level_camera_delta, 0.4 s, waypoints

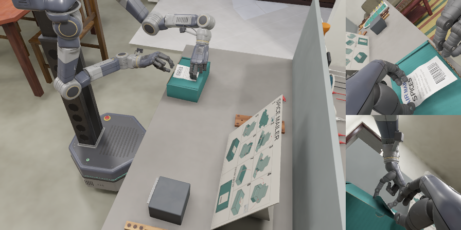R -26 835 1132, 84 47 -28, 45 -88 -15, 19, tips 15 29 124, 24 63 125, 7 63 125, -10 40 66, -21 40 59. L 96 852 1108, 1 100 -1, 29 0 96, 44, tips 16 -18 125, 24 -76 125, 6 -77 125, -9 -40 66, -21 -39 60. Base. Camera 942, -1 72 70, 100 1 0

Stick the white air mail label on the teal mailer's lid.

R489499496500500500498t500502500i500500500m500500500r500500500l500499501 L500511501501500501501t498499499i500500500m501498502r500500499l500500500 B500500500
